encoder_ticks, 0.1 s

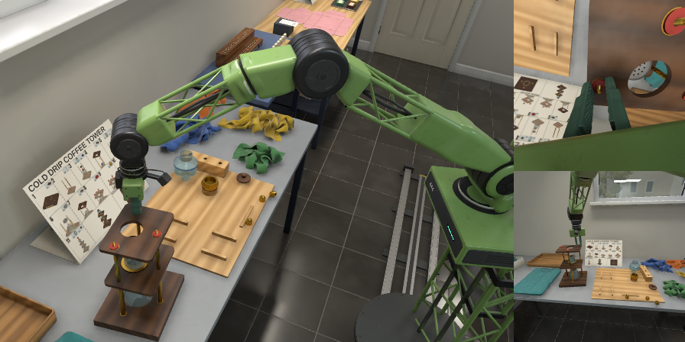R joints -11 59 63 -1 59 1, 1072 190 311, 0 -1 -100, -18 98 -1, 19. Torso joints 816. Base. Camera 816 1062 1189, -4 -78 -63, -99 -3 10
1926,2718,2759,2042,2719,2058,19,816,0,0,2048

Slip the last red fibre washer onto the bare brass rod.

1926,2718,2759,2042,2719,2058,30,816,0,0,2048
